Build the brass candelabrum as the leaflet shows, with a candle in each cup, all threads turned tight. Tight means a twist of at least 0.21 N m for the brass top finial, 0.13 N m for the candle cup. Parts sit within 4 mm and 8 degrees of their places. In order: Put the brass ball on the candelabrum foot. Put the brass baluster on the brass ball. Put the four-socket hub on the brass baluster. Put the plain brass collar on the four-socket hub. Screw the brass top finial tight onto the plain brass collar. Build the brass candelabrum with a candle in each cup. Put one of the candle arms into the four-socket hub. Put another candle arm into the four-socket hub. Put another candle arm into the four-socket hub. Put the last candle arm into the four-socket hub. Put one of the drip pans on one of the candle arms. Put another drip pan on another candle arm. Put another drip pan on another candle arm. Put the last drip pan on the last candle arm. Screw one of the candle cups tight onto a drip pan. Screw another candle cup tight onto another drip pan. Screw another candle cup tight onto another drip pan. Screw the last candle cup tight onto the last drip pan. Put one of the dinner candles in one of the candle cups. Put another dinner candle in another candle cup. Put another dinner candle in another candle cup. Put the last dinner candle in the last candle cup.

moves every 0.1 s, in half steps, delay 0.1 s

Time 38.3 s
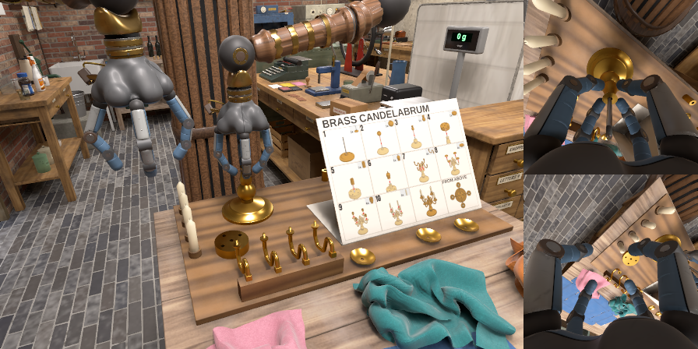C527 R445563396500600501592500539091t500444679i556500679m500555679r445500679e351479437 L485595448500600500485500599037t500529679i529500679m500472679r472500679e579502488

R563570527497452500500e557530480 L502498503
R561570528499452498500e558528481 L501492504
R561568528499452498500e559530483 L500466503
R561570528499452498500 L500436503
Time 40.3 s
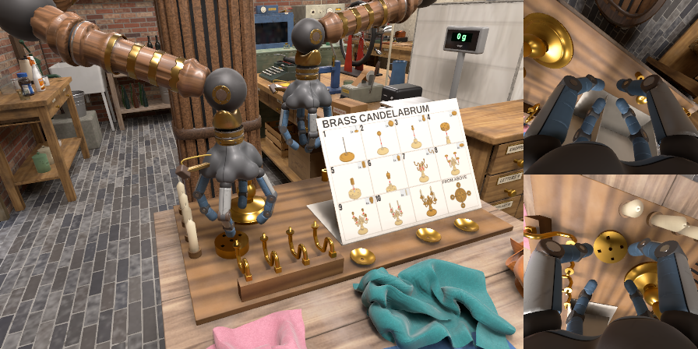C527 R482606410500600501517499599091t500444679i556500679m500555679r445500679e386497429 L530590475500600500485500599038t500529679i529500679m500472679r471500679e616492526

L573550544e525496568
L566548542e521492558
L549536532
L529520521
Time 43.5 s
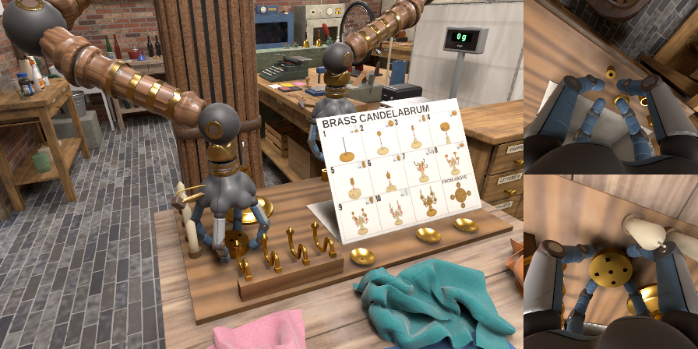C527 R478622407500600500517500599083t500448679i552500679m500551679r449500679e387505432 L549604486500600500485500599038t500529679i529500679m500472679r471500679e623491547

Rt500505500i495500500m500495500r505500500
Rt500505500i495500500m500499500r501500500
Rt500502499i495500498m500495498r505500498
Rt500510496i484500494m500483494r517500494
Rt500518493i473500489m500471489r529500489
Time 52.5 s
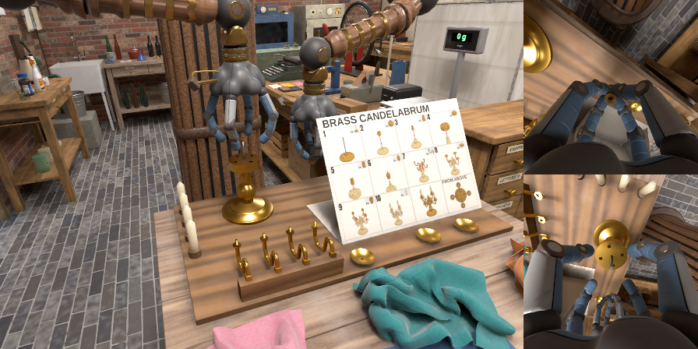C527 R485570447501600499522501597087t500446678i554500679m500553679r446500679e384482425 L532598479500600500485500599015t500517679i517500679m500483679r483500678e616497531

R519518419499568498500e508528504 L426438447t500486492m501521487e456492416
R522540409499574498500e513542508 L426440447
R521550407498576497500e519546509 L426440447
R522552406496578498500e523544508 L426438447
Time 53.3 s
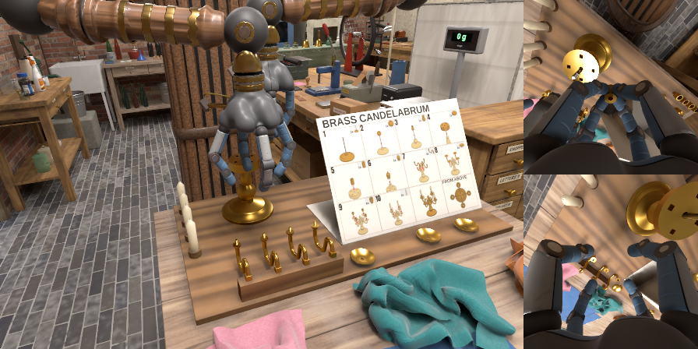C527 R494583409501600498596500527087t500446678i554500679m500553679r446500679e392495428 L500571455500600500485500599015t500517679i517500679m500483679r483500678e594492496

R523550411495576496500 L449458465
R521546415497572495500e556528510 L470472477
R517536437497554495500 L486486490
R513522459495534496500 L497494502
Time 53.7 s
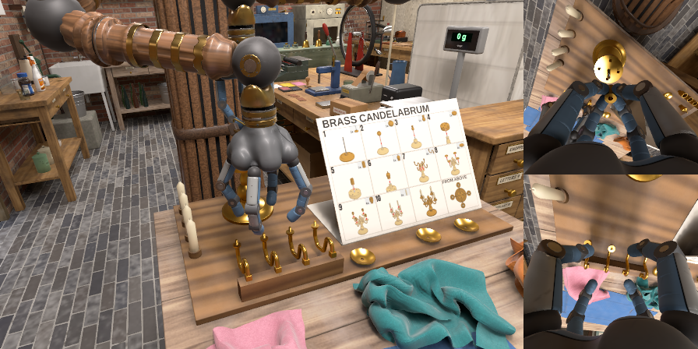C527 R499594389501600497596498471087t500446678i554500679m500553679r446500679e402503430 L488562446500600500485500599015t500517679i517500679m500483679r483500678e584488486

R507510483496516498500
hold
R500498503497500500500
hold
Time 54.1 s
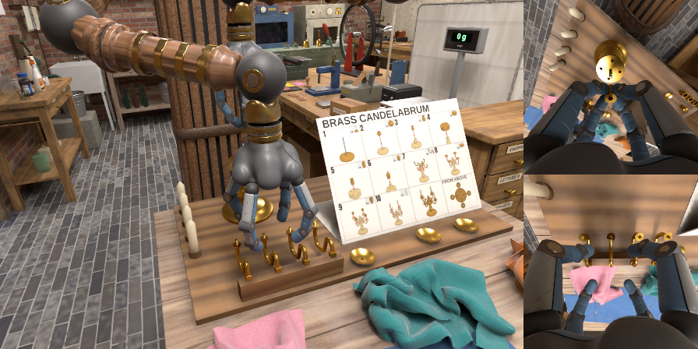C527 R501597383502600495589496456087t500446678i554500679m500553679r446500679e406505430 L488562446500600500485500599015t500517679i517500679m500483679r483500678e584488485

hold
hold
R500498503
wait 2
R501496504 L502498503
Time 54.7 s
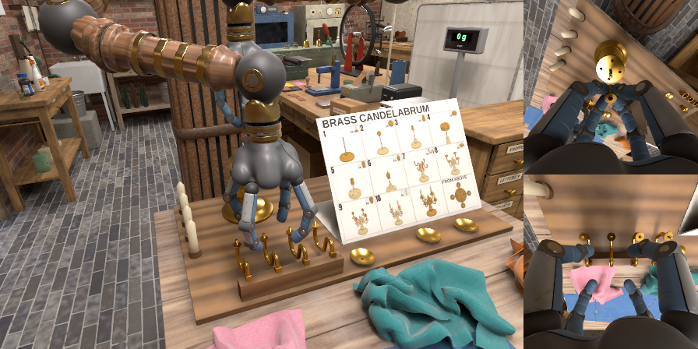C527 R501597383502600495590496456087t500446678i554500679m500553679r446500679e406505430 L488562446500600500485500599015t500517679i517500679m500483679r483500678e584488485

hold
R501498502
hold
hold
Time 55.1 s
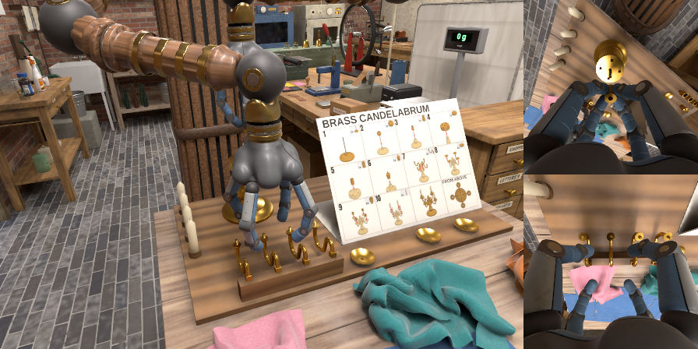C527 R501597383502600495590496456087t500446678i554500679m500553679r446500679e406505430 L488562446500600500485500599015t500517679i517500679m500483679r483500678e584488486

L488512511
L480524517501500502500e490514497
L485526513e494512499
L495520506
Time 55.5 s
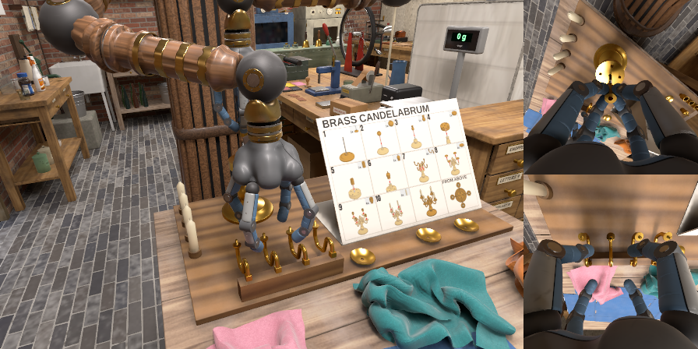C527 R501597383502600495590496456087t500446678i554500679m500553679r446500679e406505430 L486565448499600501485499599015t500517679i517500679m500483679r483500678e583490485

L498514504
L501510504
L501508504
L500506503
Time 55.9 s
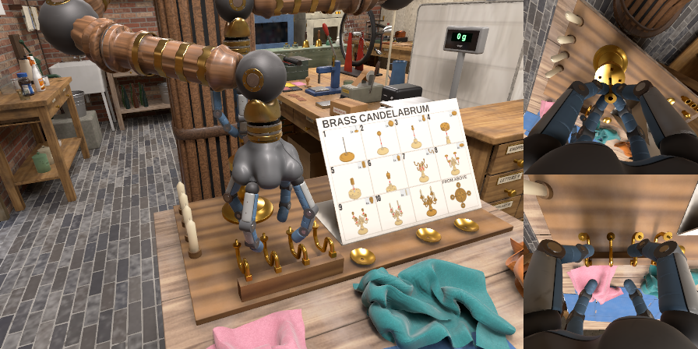C527 R501597383502600495590496456087t500446678i554500679m500553679r446500679e406505430 L485569448499600501485499599014t500517679i517500679m500483679r483500678e582492485

L500504503
hold
hold
hold
L500518503
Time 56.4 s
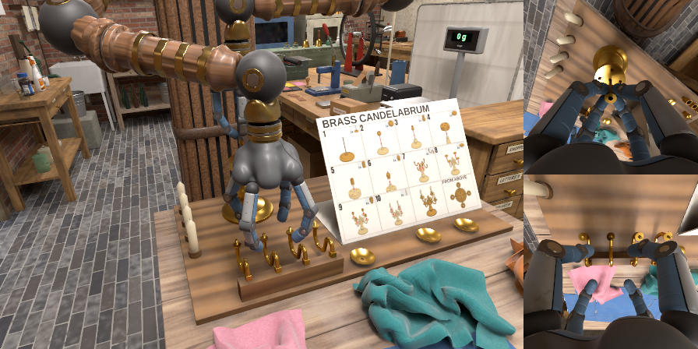C527 R501597383502600495590496456087t500446678i554500679m500553679r446500679e406505430 L485570448499600501485499599015t500517679i517500679m500483679r483500678e582492486

L500538503
L500542503t501485491i479501487m500521488r518501489
L501536502e499516506
L501528502e500510503
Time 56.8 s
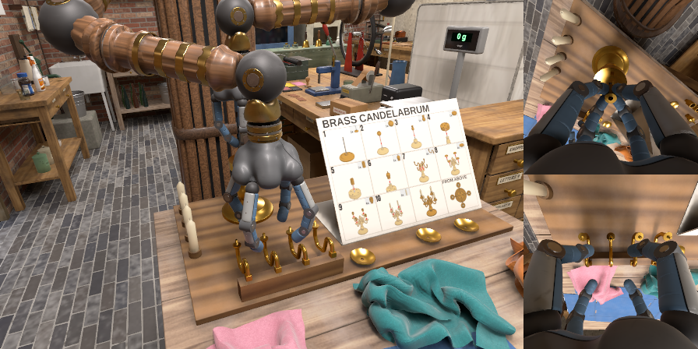C527 R501597383502600495590496456087t500446678i554500679m500553679r446500679e406505430 L485576448499600501485499599015t500517679i517500679m500483679r483500678e582496487

L501518504e500508503
hold
L500500503
hold
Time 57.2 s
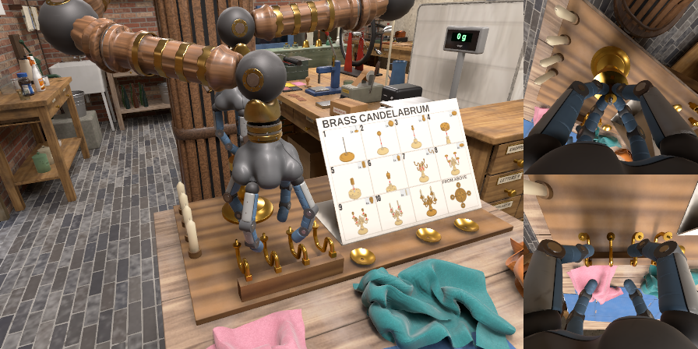C527 R501597383502600495590496456087t500446678i554500679m500553679r446500679e406505430 L485581448499600500485499599014t500517679i517500679m500483679r483500678e581498487

hold
Lt500493496i489500494m501511494r509500495
Lt500501500i499500500m500501500r501500500
Li501500500m500499500r499500500
Lt500501500i501500500m500498500r499500500
Lt500502499i502500499m500498499r498500499
Lt500503499i502500499m500498499r497500499
Lt500509500i509500500m500491500r490500500
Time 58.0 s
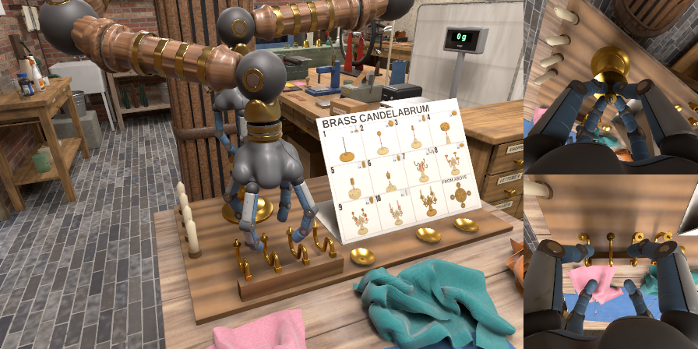C527 R501597383502600495590496456087t500446678i554500679m500553679r446500679e406505430 L485581448499600501485499599020t500520678i520500679m500480679r480500678e581498487

Lt500510501i510500500m500490500r490500501
hold
hold
hold
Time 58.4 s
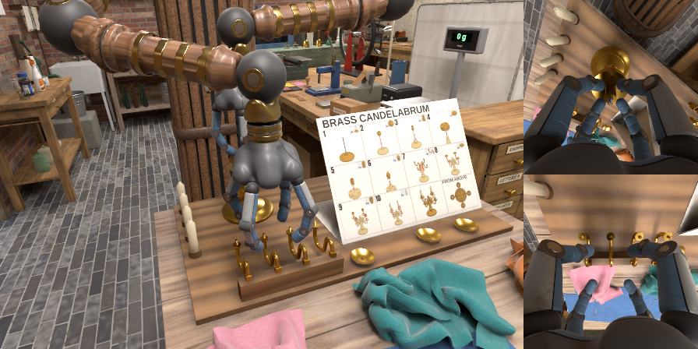C527 R501597383502600495590496456087t500446678i554500679m500553679r446500679e406505430 L485581448499600501485499599039t500529679i529500678m500471679r471500679e581498487

hold
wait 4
L501478502
L501446502
L508428514500498500500e516468499
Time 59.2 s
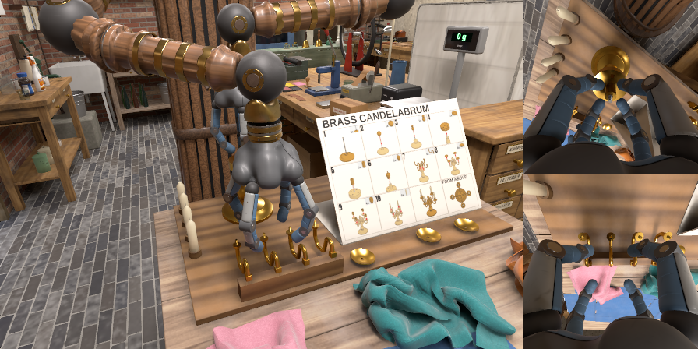C527 R501597383502600495590496456087t500446678i554500679m500553679r446500679e406505430 L485578448499600500485499599041t500530679i530500679m500470679r470500679e581497487

L520428535500494500500e531466510
L537454557500490500500e545482529
L550494575500484500500e556508551
L563524583502482499500e563524568
